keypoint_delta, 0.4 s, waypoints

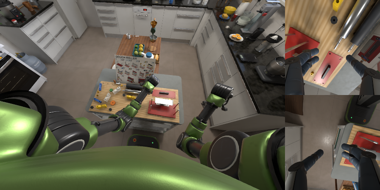R 490 662 267, 0 100 0, -99 0 -17, 46, tips 0 -32 145, 12 31 147, -12 31 147. L 57 781 477, 1 100 -1, -27 1 96, 69, tips 0 44 145, 12 -43 147, -12 -42 147. Base. Head 8 62. Camera 1825, 0 88 47, 100 0 0

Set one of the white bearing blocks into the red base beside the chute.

R500500500504500502495500500t500500500i500500501m500500501 L347508540478500498519501504t500500500i500500500m500500500 B500500500
